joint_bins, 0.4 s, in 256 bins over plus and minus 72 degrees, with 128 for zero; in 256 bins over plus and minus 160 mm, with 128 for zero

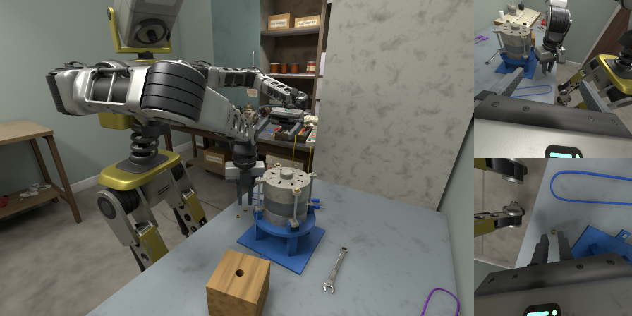R joints 94 9 -118 103 -93 62 -23, 349 2 35, 0 0 -100, 90 44 0, 19. L joints 81 72 -97 100 -22 69 -99, 374 194 198, -18 -92 -35, -98 19 0, 110. Torso joints 417. Base. Camera 592 -540 426, -41 83 -39, 90 43 -2

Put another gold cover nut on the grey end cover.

126 128 127 127 126 127 128 44 128 128 128 128 128 128 128 255 128 128 128 128
